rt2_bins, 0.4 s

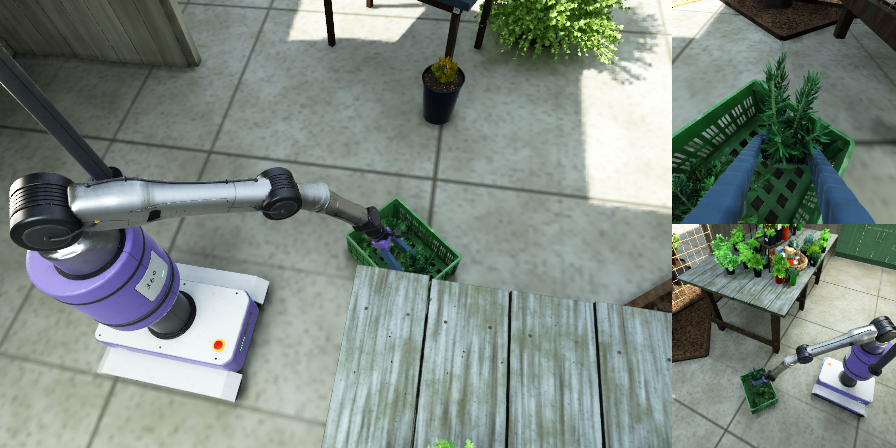R 910 382 111, 51 -8 -86, -14 -99 1, 89. Camera 861 -365 1888, -16 46 -87, 98 20 -8

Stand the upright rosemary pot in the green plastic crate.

0 128 128 119 128 129 129 141
